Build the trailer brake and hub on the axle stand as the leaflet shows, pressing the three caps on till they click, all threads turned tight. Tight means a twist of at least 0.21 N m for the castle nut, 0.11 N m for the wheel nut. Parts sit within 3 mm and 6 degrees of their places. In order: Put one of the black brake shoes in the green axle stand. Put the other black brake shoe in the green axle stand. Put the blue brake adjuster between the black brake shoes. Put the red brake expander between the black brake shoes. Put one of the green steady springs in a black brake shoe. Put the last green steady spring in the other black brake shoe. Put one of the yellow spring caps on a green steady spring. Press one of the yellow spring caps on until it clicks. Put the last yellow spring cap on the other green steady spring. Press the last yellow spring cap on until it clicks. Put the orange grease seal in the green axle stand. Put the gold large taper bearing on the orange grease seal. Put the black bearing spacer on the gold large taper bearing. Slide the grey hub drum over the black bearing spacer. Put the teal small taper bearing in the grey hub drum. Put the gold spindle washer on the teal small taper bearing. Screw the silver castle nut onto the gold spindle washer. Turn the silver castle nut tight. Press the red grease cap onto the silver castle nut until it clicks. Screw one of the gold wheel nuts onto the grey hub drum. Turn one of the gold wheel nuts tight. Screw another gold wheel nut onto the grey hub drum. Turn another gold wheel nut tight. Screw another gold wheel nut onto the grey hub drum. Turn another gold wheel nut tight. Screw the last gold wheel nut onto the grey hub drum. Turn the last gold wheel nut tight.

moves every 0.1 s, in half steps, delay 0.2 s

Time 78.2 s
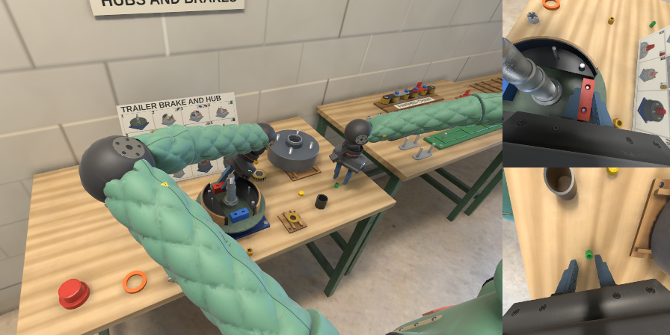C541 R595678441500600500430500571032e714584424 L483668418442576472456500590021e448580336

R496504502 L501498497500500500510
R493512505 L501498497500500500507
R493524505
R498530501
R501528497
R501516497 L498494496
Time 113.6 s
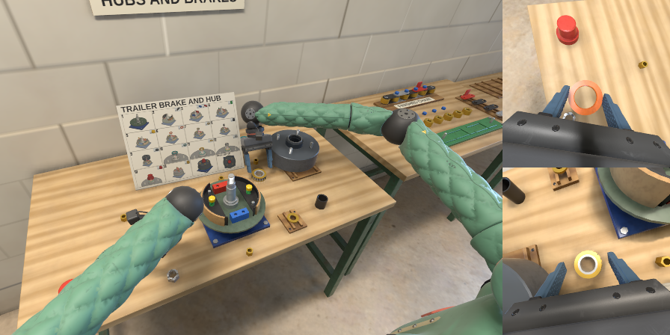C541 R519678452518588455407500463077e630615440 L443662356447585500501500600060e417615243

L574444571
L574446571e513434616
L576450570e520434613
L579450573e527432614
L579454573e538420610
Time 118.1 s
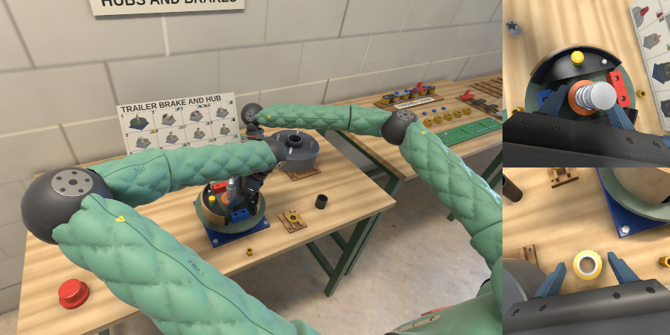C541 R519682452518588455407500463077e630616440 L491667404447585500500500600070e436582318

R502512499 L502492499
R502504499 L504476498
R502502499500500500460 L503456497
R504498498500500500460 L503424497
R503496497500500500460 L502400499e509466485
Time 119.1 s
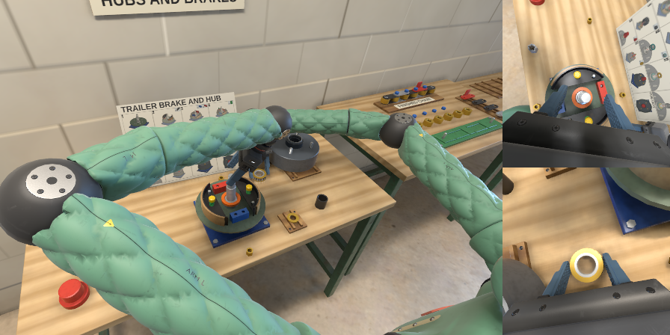C541 R519686452518588456407500463060e630619440 L489638402449586499499500600068e436572307

R501492497 L415518454500500474500e444568411
R504472500 L417528455499500472500e449572413
R504446498 L423532457501500471500e459570415
R495422483500512500500 L423534457501500471500
R483412461500526500500e498468494 L425536458502500473500
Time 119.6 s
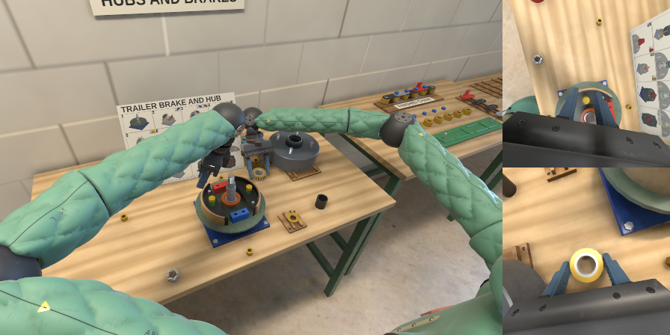C541 R519681452518588456407500463060e630616440 L467642391471596500499500600029e423587280

R476412449500532500500e495462493 L424542459500500474500
R473420446498534501500e497464493 L429546461500500474500
R471428443498536501500 L438548468499500478500
R474434444498538501500 L455542476500500485500
R474438446500536500500 L476532484501500491500
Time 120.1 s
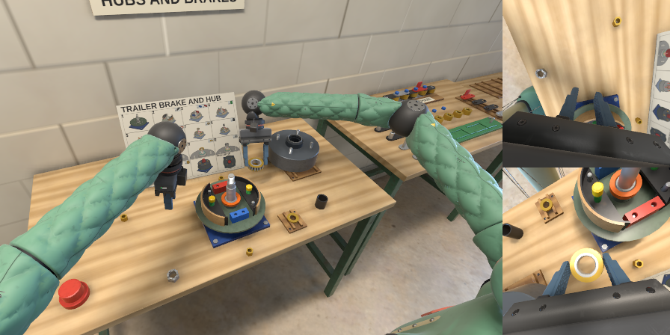C541 R512661439505588452400500490060e634604439 L447655381495600500500500600029e417604259

R474438446500536500500 L490522491499500494500
R471440443501536502500 L498512496501500497500
R471442443499536503500e493466490 L502504499
R471442443498536501500
R470444441500536500500
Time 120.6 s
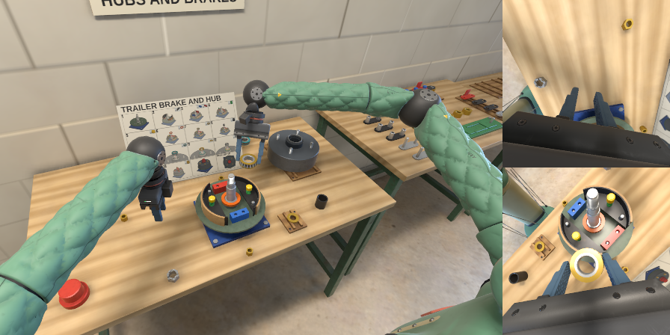C541 R504646425489588454403500523060e637594437 L443661379500600500500500600029e416609255

R468446435500536500500
R466452432500534500500
R466474430498532501500e476464480
R467498434499530503500
R480528459501522502500
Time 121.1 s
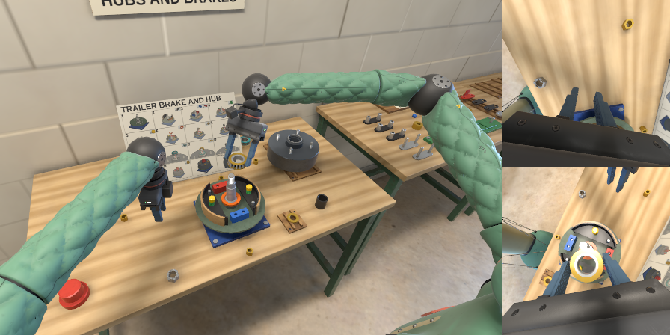C541 R494635408475588459415501553060e635581432 L443661379500600500500500600029e416609256

R496548485500512500500
R504546498
R504532500
R502512499
R503502497
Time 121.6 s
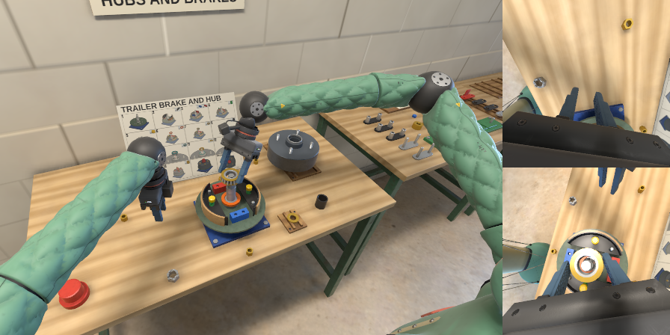C541 R491645403471588462422501562060e634582432 L443661380500600500500500600029e416609256

hold
hold
L502496499
hold
hold
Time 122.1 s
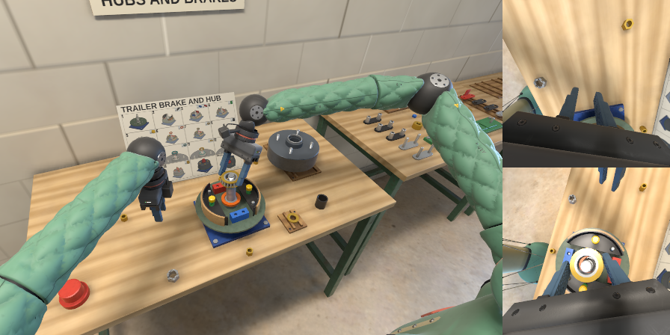C541 R491646402471588462421501562060e634582432 L443661379500600500500500600029e416609256

R504498498
R504500500
R504504500
R502506499
R502508499
R504506498
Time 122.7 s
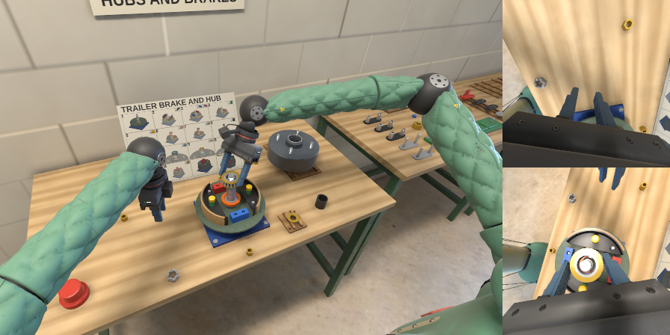C541 R492647403471588462421501562060e634583432 L443661379500600500500500600029e416609256

R504506498
R504508498
R504508498e487510501
R504508498
R502506499
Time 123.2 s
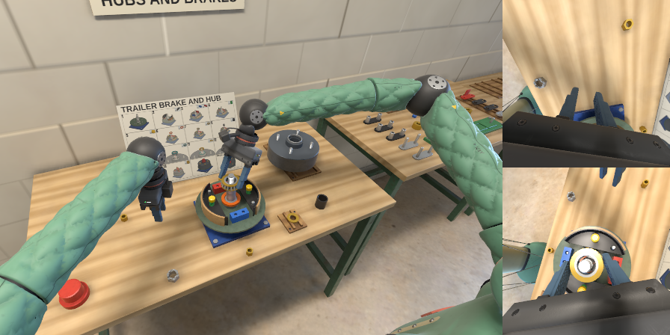C541 R492650403471588462421501562060e633584433 L443661379500600500500500600029e416609256

R502508499
R502506499
R504496498
R502494499
hold
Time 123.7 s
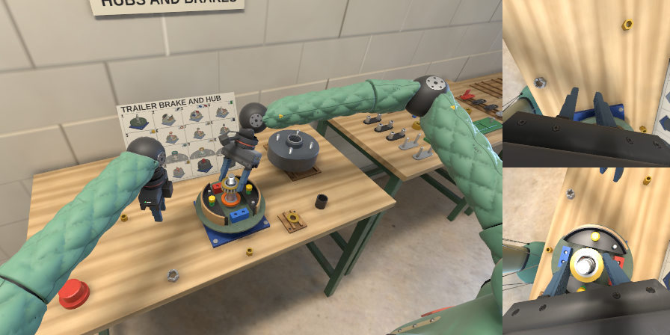C541 R492652403471588462421501562060e633585433 L443661379500600500500500600029e416609256

hold
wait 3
R504494498
R506492498
R506496498
R504502498
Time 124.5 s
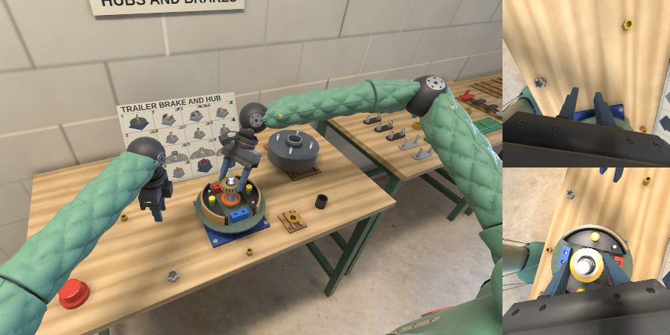C541 R492652403471588462421501562060e633584433 L443661379500600500500500600029e416609256

R502506499
R502506499
R504506498
R504506498
R504506498
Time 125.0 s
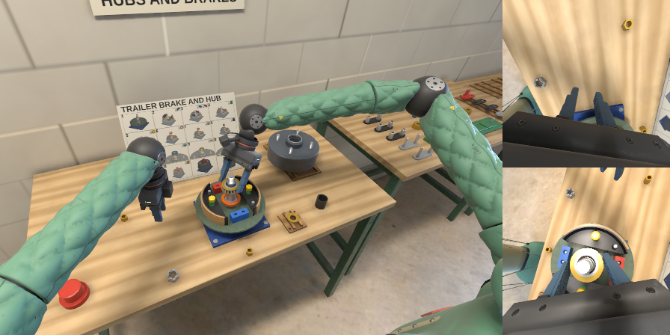C541 R492653403471588462421501562060e633585433 L443661379500600500500500600029e416609256

R502506499
R502508499
R504508498
R504506498
R504506498
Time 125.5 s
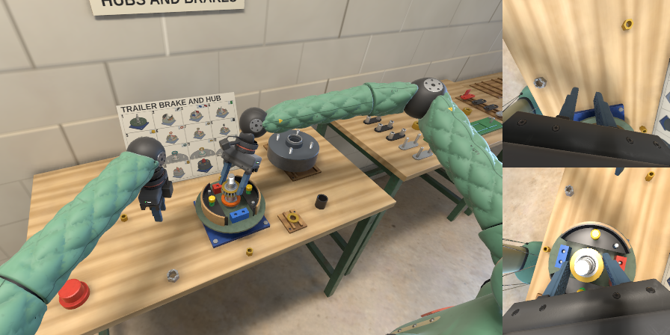C541 R492657403471588462421501562060e633587434 L443661379500600500500500600029e416609256

R502506499
R502508499
R504508498
R504508498
R502506499
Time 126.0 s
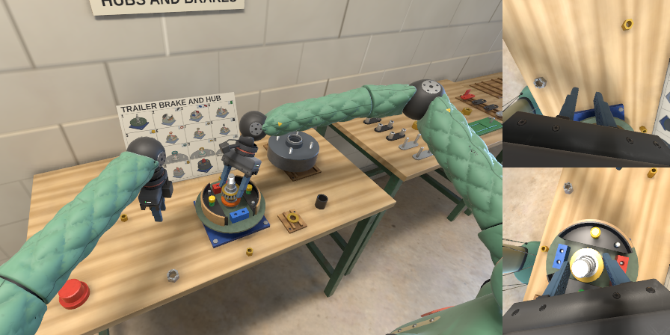C541 R492659403471588462421501562060e633588434 L443661379500600500500500600029e416609256

R502506499
R504506498
R504506498
R502506499
R502508499
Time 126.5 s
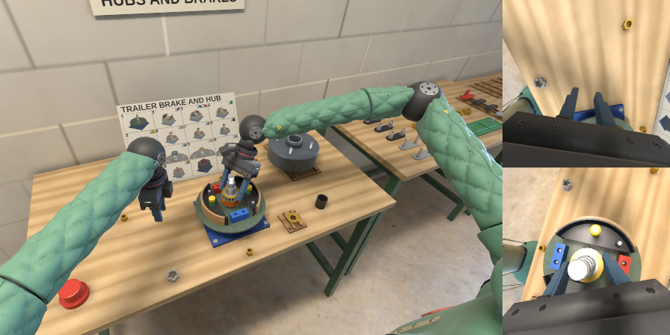C541 R492662403471588462421501562060e633590435 L443661379500600500500500600029e416609256

R502508499e487510499
R504506498e489510500
R504502498
hold
hold
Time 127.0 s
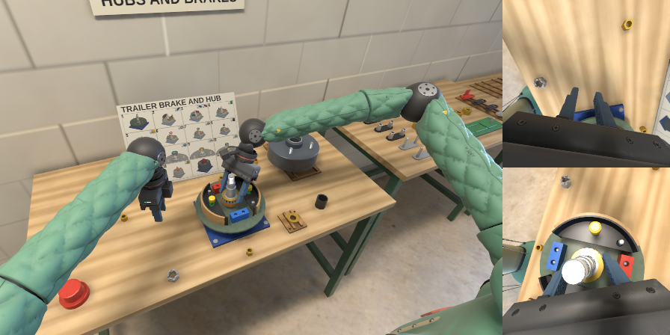C541 R492665403471588462421500562060e632590435 L443661379500600500500500600029e416609256

hold
R502496499
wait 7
R504496498500500500510
R504496498500500500508
hold
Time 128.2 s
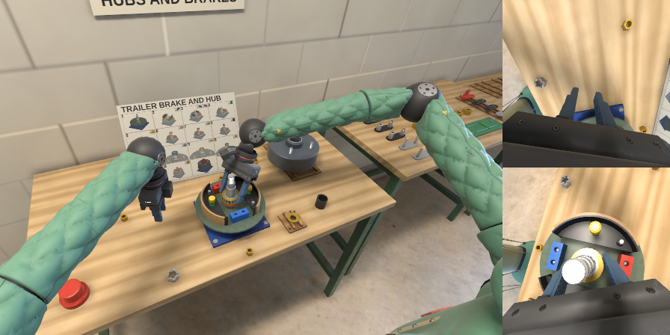C541 R492665403471588462421501562060e632590435 L443661379500600500500500600029e416609256

hold
R502496499
R502482499
R502462499
R504432498
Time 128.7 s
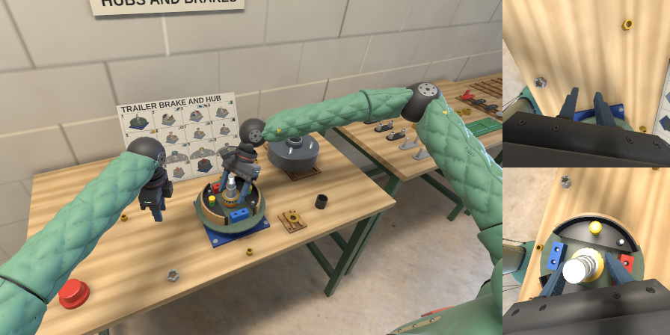C541 R492664403471588462421501562068e632590434 L443661379500600500500500600029e416609256

R504412498
R504396498e496462485
R506398499
R539426505506502498500
R577466513508502494487
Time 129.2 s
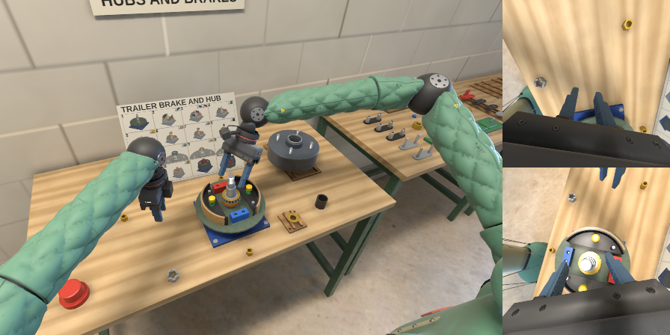C541 R492642403471588462421500562068e635580431 L443661379500600500500500600029e416609256

R602500519511504491500e568476501
R606522520513504490500e567480499
R606532518515504489500e565482498
R603536517512504488500e560488498
R604538519513504486500e559486494
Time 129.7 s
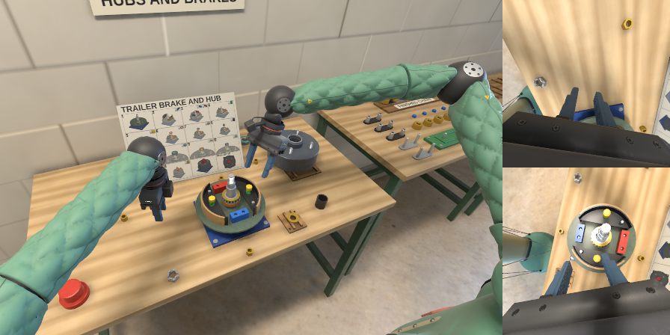C541 R516642407476593473424499564055e654572430 L443661379500600500500500600029e416609256

R604540519513506486500e556488493
R603540517516506487500e553490492
R604542519516504487500e551490493
R601544517513504486500e547494493
R598544516513504486500e545496494
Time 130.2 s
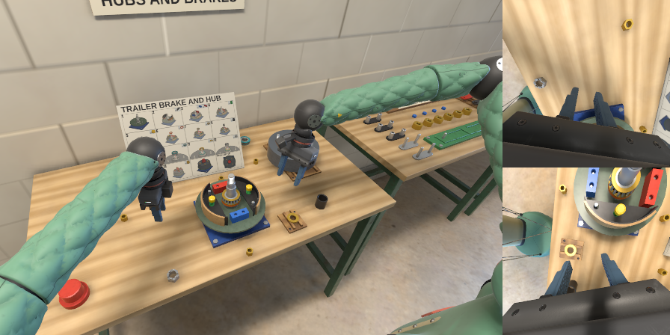C541 R543653412486598486427499568055e673567427 L443661379500600500500500600029e416609256

R597548517512504488500e543502494
R592548517512504488500
R582550515510504489500
R565546509508504492500
R544538507506502493500
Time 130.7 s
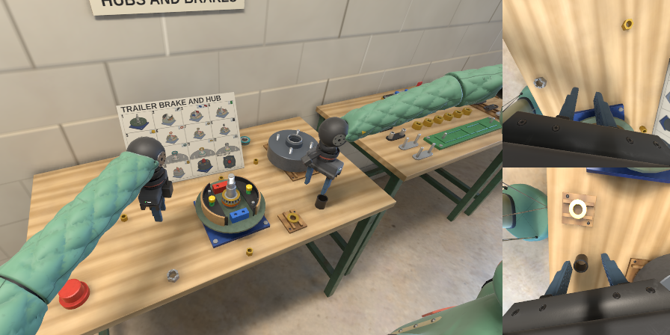C541 R567666416497600497429500571055e687566425 L443661379500600500500500600029e416609256

R525526502e493506505
R509514501
R504504498
R504500498
hold
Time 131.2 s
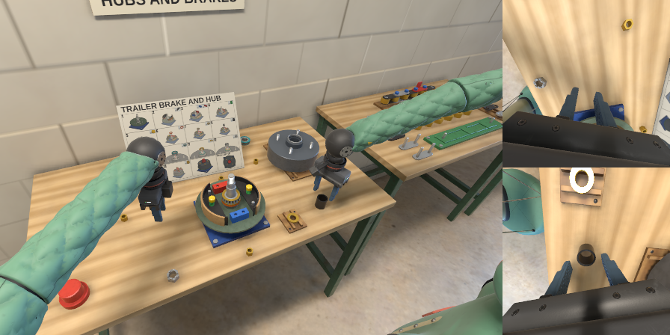C541 R573673417500600500430500571055e689567425 L443661379500600500500500600029e416609255

hold
hold
R504510500
R505522502
R505532502
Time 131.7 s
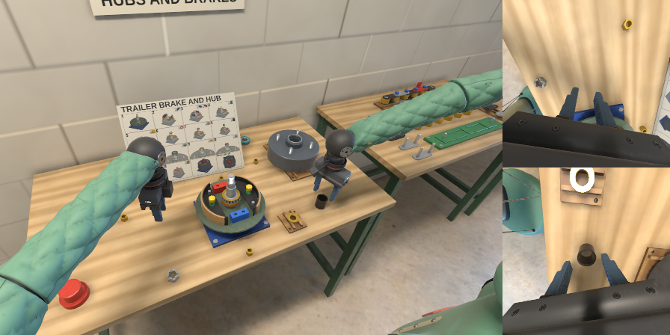C541 R573674418500600500430500571055e689567425 L443661379500600500500500600029e416609256

R504534500
R504526498
R502514499
R502504499
R502502499
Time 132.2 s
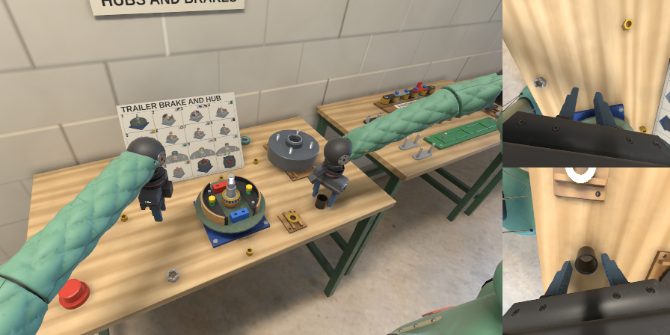C541 R573682418500600499430500571055e687571428 L443661379500600500500500600029e416609256

hold
R502498499502500499460
R504496498502500499460
R503496497500500500460
R502498499500500500460
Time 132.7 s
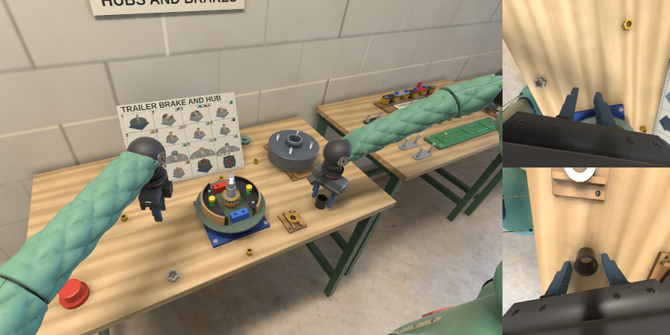C541 R573682418500600500430500571045e686571428 L443661379500600500500500600029e416609256

R502498499500500500490
R502498499500500500490
R502488499501500502490e493498499
R499468498e495488493
R482448495e484482494
R457432490e459478496
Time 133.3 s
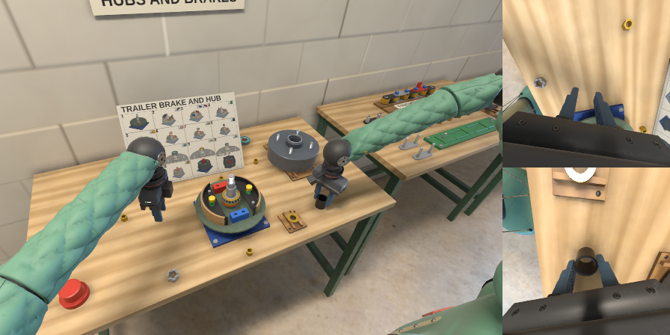C541 R573681418500600500430500571038e687569427 L443661379500600500500500600029e416609256

R434430487e436476497
R418430485e422474496
R414436482e418478496
R412436483e415482495
R412440483e413486494
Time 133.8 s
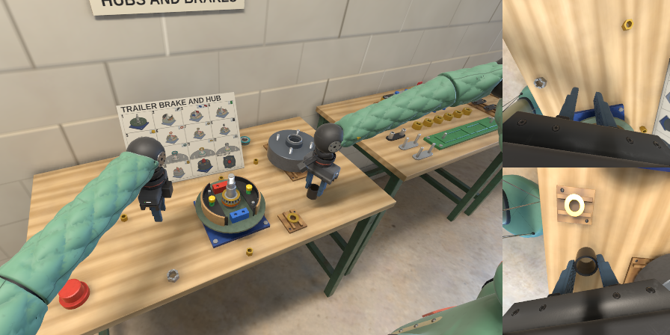C541 R558664415500600500430500571038e673561424 L443661379500600500500500600029e416609256

R412442483e412488492
R411442481e409488491
R410444482e408492489
R408444483e405494486
R408448483e406498484
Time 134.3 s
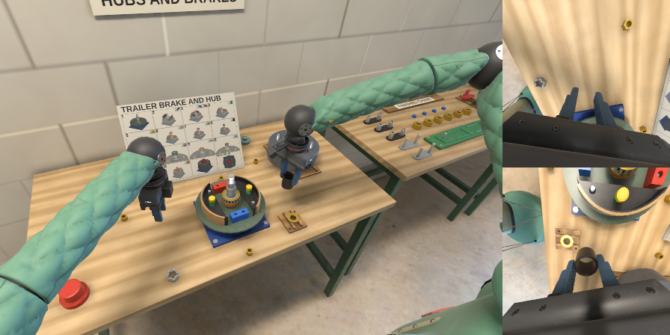C541 R533649411500600500430500571038e652555421 L443661379500600500500500600029e416609256

R407448481e405500482
R407452481e403504481
R405454482500500500500e399508478
R403462481e396514475
R421486484e410522482
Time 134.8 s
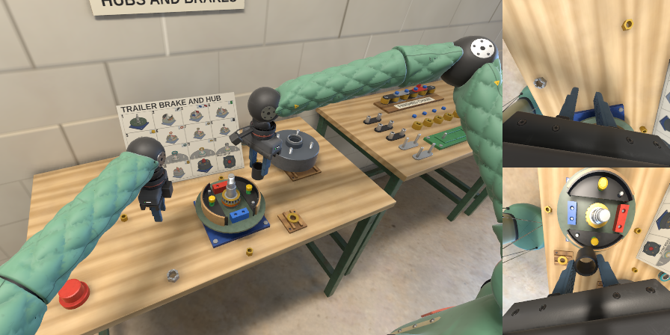C541 R508637407500600500430500571038e629553415 L443661379500600500500500600029e416609256

R450520489e434528493
R479538496e459532505
R495536498e471530508
R502520499e482522508
R504510498e485516504
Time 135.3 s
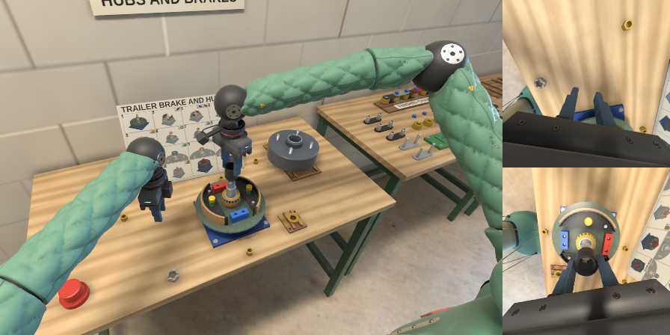C541 R492639404501600500430500571038e616557412 L443661379500600500500500600029e416609256

hold
hold
hold
hold
hold
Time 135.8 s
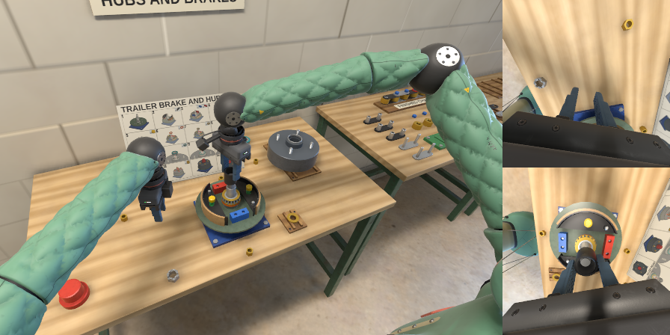C541 R492642404500600500430500571038e616557413 L443661379500600500500500600029e416609256

hold
R504496498
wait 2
R506496499
R508498499
R506500498
R504504498
R504508498
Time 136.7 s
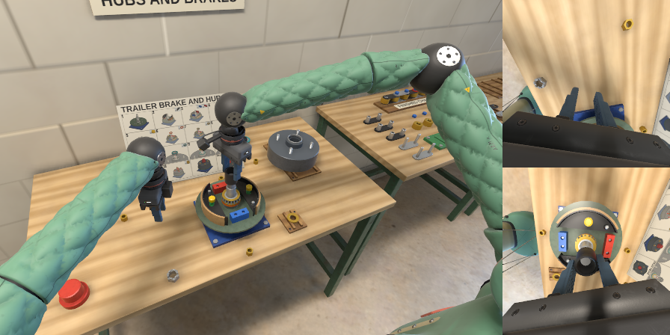C541 R493642404500600500430500571038e617557413 L443661379500600500500500600029e416609256

R504510498
R502508499
R502506499
R504506498
R504508498
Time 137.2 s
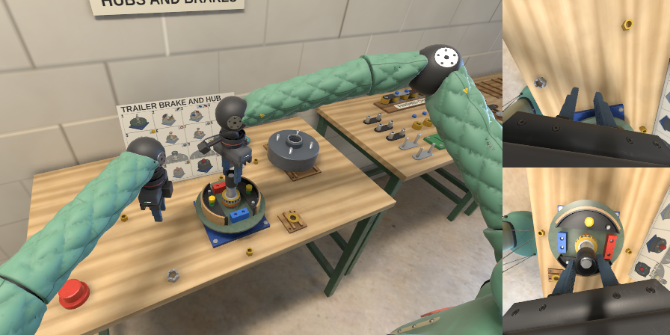C541 R493645404500600500430500571038e616559414 L443661379500600500500500600029e416609256

R504508498
R502506499
R502506499
R504508498
R504508498
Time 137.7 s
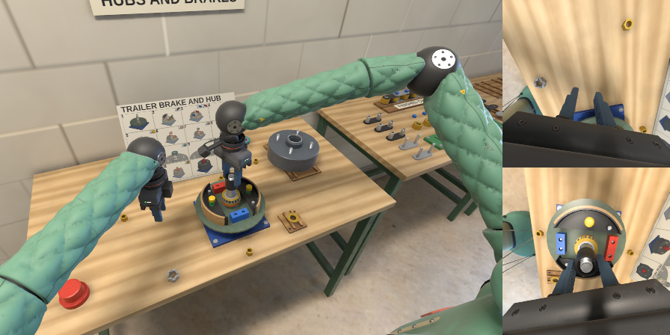C541 R493648404500600500430500571038e616560414 L443661379500600500500500600029e416609256

R504508498
R504508498
R504508498
R502508499
R504508498
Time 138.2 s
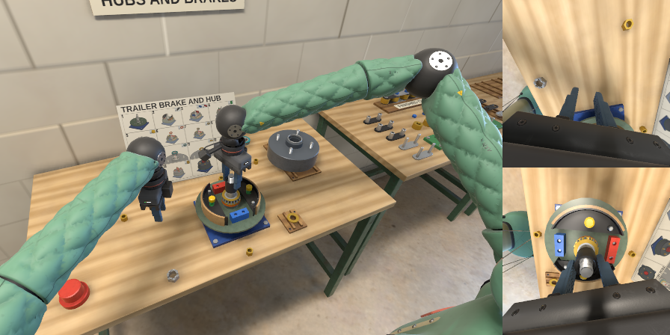C541 R493651404500600500430500571038e615561415 L443661379500600500500500600029e416609256

R504508498
R504508498
R504508498e483514501
R504508498e483512501
R504508498e484516503
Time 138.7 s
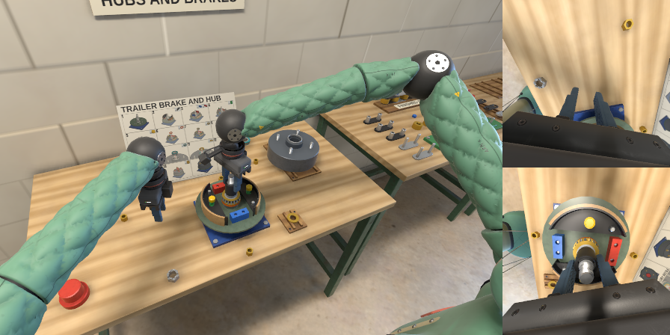C541 R493655404500600500430500571038e615563416 L443661379500600500500500600029e416609256

R504508498e485518504
R504504498e484518503
Re486514502
hold
hold
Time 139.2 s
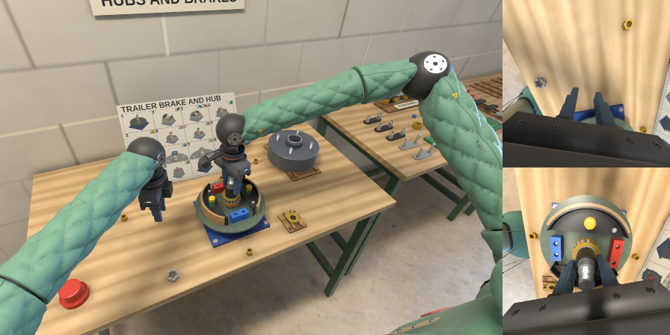C541 R493657404500600500430500571038e614563416 L443661379500600500500500600029e416609256

R504496498
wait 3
R504496498500500500510
R504496498500500500508
hold
hold
R502490499
R502472499
R502444499
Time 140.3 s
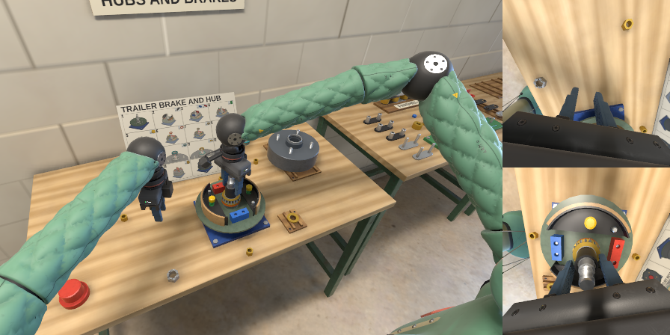C541 R493656404500600500430500571046e614563416 L443661379500600500500500600029e416609256

R502414499
R513408510499502503540e514480492 L508492503500500500540
R540432537497504503540e541490509 L518484516500500500540
R565460566495506504540e564506527 L534476533500500500540
R580486581493506505540e573520538 L552468554500500500540
